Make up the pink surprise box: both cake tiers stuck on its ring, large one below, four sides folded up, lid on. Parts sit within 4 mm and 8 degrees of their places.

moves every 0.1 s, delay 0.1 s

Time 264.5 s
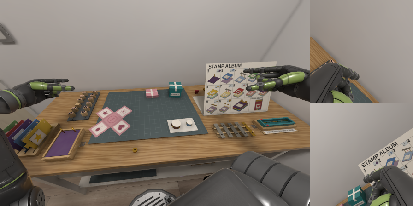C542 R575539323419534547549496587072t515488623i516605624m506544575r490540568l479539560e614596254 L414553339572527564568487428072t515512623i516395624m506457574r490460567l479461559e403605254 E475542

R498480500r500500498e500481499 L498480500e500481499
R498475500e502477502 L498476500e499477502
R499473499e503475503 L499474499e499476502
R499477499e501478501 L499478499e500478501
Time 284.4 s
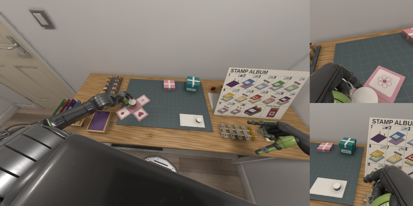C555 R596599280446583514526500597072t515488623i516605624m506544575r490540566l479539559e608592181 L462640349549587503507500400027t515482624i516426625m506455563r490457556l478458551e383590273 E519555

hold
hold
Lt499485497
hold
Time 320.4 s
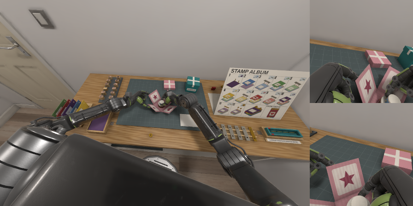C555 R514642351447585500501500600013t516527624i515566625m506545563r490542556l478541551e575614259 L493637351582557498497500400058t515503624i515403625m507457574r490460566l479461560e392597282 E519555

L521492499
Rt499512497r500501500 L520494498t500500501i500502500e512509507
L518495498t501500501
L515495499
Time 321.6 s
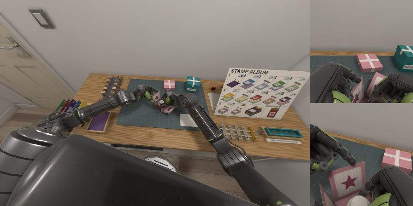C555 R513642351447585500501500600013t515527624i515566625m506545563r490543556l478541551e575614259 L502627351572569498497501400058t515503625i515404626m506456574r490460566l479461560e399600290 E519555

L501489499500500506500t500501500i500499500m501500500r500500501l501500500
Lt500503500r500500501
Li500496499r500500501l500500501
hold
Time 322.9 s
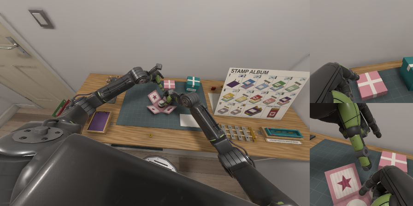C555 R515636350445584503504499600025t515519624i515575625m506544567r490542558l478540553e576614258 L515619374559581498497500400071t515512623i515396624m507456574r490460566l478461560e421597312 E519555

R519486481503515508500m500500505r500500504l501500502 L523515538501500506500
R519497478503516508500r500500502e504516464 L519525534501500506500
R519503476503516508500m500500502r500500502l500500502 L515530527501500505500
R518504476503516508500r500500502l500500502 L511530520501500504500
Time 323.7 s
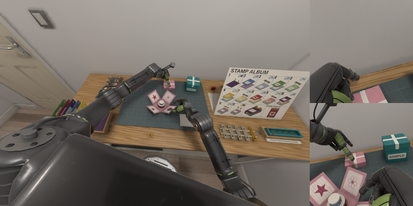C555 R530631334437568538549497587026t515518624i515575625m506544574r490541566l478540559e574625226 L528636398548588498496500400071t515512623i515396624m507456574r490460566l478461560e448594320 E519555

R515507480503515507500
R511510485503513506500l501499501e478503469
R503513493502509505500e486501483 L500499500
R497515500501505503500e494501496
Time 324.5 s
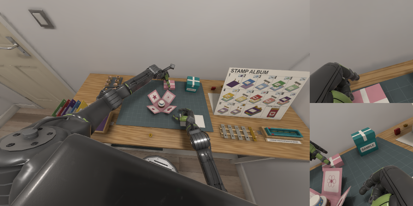C555 R535639327442557558571500571026t515518624i515575625m506544574r490540566l479539560e563628208 L528638398548588498496500400071t515512623i515396624m507456574r490460566l478461560e448594320 E519555

hold
hold
L499499499
hold
hold
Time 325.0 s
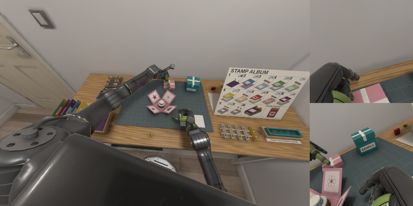C555 R535639327442557558571500570026t515518624i515575625m506544574r490540566l479539560e563628208 L528638398548588499496500400071t515512623i515396624m507456574r490460566l478461560e448594320 E519555

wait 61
L502506498500501501500t500497501i500501500
L504512498
L503514498
L501512498
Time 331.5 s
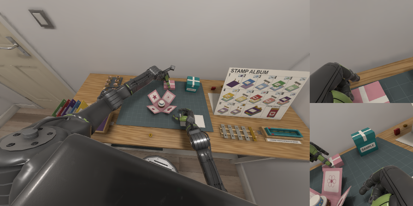C555 R535639327442557558571500570026t515518624i515575625m506544574r490540566l479539560e563628208 L529640398548588498495500400067t515510624i515400625m507456574r490460566l478461560e450595320 E519555

L500511498
L500509499i500496499
L500505499
hold
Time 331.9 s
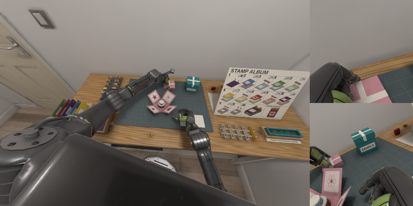C555 R535639327442557558571500570026t515518624i515575625m506544574r490540566l479539560e563628208 L529646397548588498495500400066t515509624i515400626m507456574r490460566l478461560e452596319 E519555

hold
hold
Lt500487500i500512500
hold
L500499499t500489500i500511500
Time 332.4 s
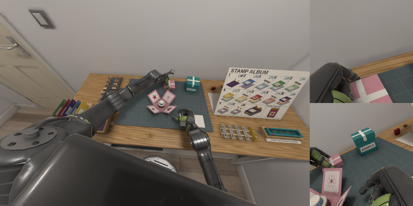C555 R535639327442557558571500570026t515518624i515575625m506544574r490540566l479539560e563628208 L529646397548588498495500400058t515503625i515404626m507456574r490460566l478461560e452596318 E519555

Lt500500501i500501501
Lt500497502i500506503m500500497r500500497l501500497
hold
Lt500492501i500508501m500500497r500500497
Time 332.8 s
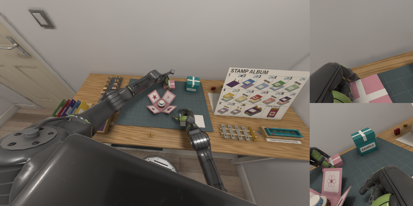C555 R535639327442557558571500570026t515518624i515575625m506544574r490540566l479539560e563628208 L529646397548588498495500400058t515503625i515404626m507456573r490460565l479461558e452596318 E519555

Lm500500497r500500497l500500498
L500492499500501500500m500500497r500500497l500500498
L500480499499503499500m500500497r500500497l500500498e492491506
L497467497499506497500m500500497r500500497l501499498
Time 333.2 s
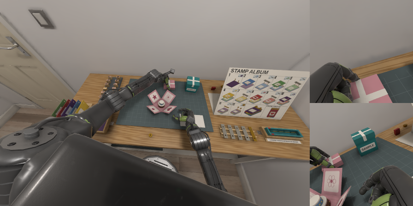C555 R535639327442557558571500570026t515518624i515575625m506544574r490540566l479539560e563628208 L529644397548588497494500400057t515502625i515405626m507456569r490460561l479461555e451596319 E519555

L491460493498510495500
L487458489497514494500m500500497r500499498l500499498
L485459486496516493500
L483466482496517492500
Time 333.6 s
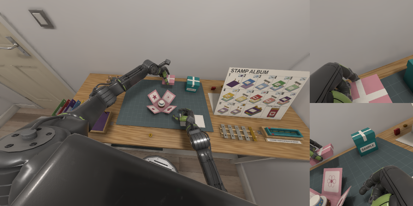C555 R535638327442557558571500570026t515518624i515575625m506544574r490540566l479539560e563628208 L525628394552584486478498402057t515502625i515405626m507456565r491459558l479460553e442591322 E519555

L479474479496517492500r499499499l500499499
L475483474496517493500
L471491470496517492500
L469498468496517492500
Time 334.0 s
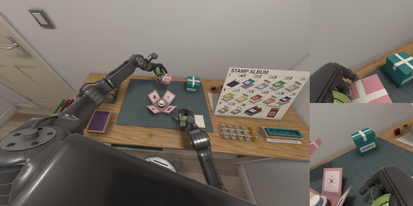C555 R535638327442557558571500570026t515518624i515575625m506544574r490540566l479539560e563628208 L516618384555577469454496411057t515502625i515405626m507456565r490458557l478459552e430589320 E519555

L469503468496517492500
L471507469496516492500
L475512472496515493500
L481515479497512495500
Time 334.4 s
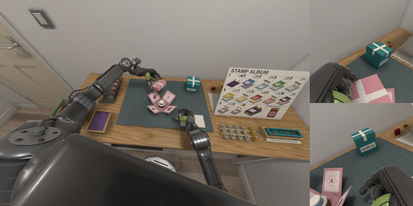C555 R536638327442557558571500570026t515518624i515575625m506544574r490540566l479539560e563628209 L503620370554569452435499424057t515502625i515405626m507456565r490458557l478458552e419593314 E519555

L490516488498508497500
L496512494499505498500
L499505497
R501499499
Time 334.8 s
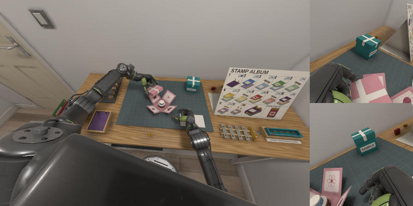C555 R536638327442557558571500570026t515518624i515575625m506544574r490540566l479539560e563628209 L498626366552565444427500432057t515502625i515405626m507456565r490458557l478458552e418596311 E519555

L500499499
hold
R497500502500501500500 L502502498
R491503507e496501509 L505507496501500501500
R487504509500502500500e499501513 L506511495
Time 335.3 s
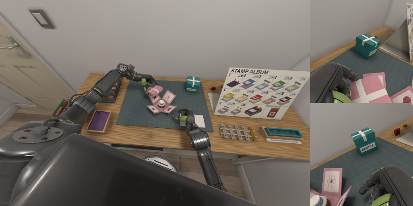C555 R535639328443557558571500570026t515518624i515575625m506544574r490540566l479539560e562628209 L498626366552565444427500432057t515502625i515405626m507456565r490458557l478458552e419596311 E519555

R488504509500502500500e500501513 L505510494500499501500
R492503506500502500500e500500510 L505509494
Re500500505 L504508494
R498498500 L505505494
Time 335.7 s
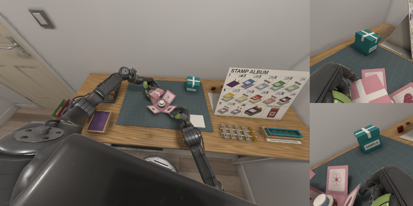C555 R530641332444558560573500568026t515518624i515575625m506544574r490540566l479539560e562628214 L500631364551566445427499431057t515502625i515405626m507456565r490458557l478458552e419598309 E519555

R497496502e502500507 L506500493
R495494505e505499511 L507496492
R495494505e505499511 L507494492
R495494505e504500511 L507492492
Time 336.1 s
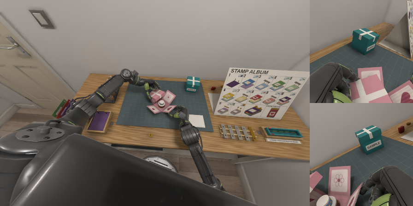C555 R529640334445557560574500568026t515518624i515575625m506544574r490540566l479539560e563628218 L503632361551566445427499431057t515502625i515405626m507456565r490458557l478458552e419599308 E519555

R494494505e503500512 L508491492
R493494506e502499513 L509492491
R492494507e501499514 L509493490
R492495508e499499514 L508494490
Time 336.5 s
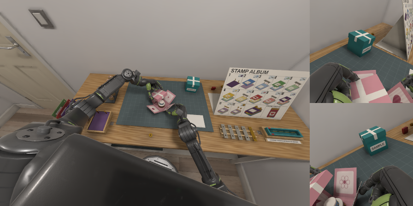C555 R526637337445557560574500568026t515518624i515575625m506544574r490540566l479539560e564628223 L506629357551566445427499431057t515502625i515405626m507456565r490458557l478458552e418599308 E519555

R493496507e496499511 L508496491
R493496507 L508497491
R494498505t500500501 L507498492
R495499504 L506499493
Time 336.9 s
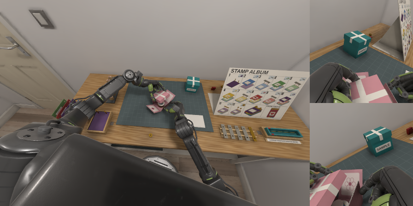C555 R523636340445557560574500568026t515518624i515575625m506544574r490540566l479539560e563628226 L509628354551566445427499431057t515502625i515405626m507456565r490458557l478458552e418600307 E519555

R496499504t500501501 L505500494e499499501
R497499503 L504500495
hold
hold
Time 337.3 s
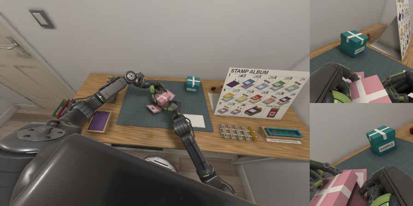C555 R521636342445557560573500568026t515518625i515575625m506544574r490540566l479539560e561628229 L511628352551566445427499432057t515502625i515405626m507456565r490458557l478458552e417600307 E519555

hold
Rt500500499
hold
L501499499
hold
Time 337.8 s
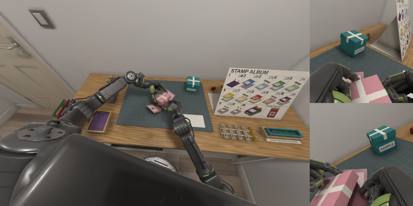C555 R521636342445557560574500568026t515519624i515575625m506544574r490540566l479539560e561628229 L511628352551566445427499431057t515502625i515405626m507456565r490458557l478458552e417600307 E519555

hold
Rt500493500i500507500 L502500497504500503500
Rt500492500i500508500 L503501496508499507500
Rt500492500 L503501496510499509500
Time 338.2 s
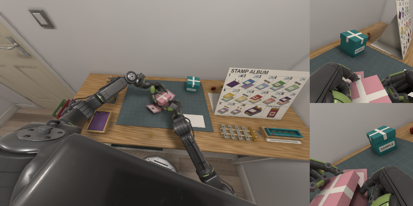C555 R521636342445557560574500568030t515516624i515579625m506544574r490540566l479539560e561628228 L511629352549569448427500431057t515502625i515405626m507456565r490458557l478458552e417599307 E519555

L503501496510500509500
L503501497509500508500
L503501497507500507500
R500499499e516497508 L502500497504500504500t499493501i501507501r500499500
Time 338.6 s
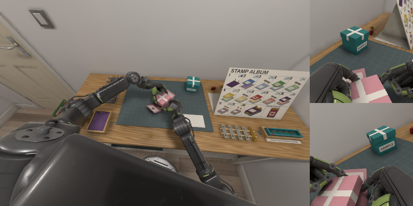C555 R521636342445557560574500568038t514510624i515583625m506544574r490540566l479539560e561628229 L512630351539582459428500431057t515502625i515405626m507456565r490458557l478458552e415597309 E519555

Rt501500500e531492517
R501499499500499500500e536489521
Rt501501501e534486522
R500499499e531484523
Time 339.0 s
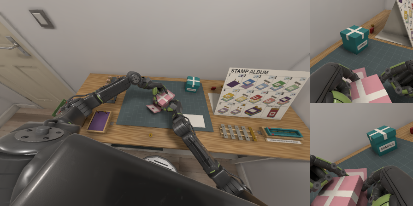C555 R521636342444557560573500568039t514510624i515583625m506544574r490540566l479539560e571625234 L512630351538583460428500431057t514503625i515405626m507456565r490458557l478458552e415597309 E519555

Re529482524
R500499499e527480525
R500499499t502500500i500500501e524478526 Lt501492501
Re522477526
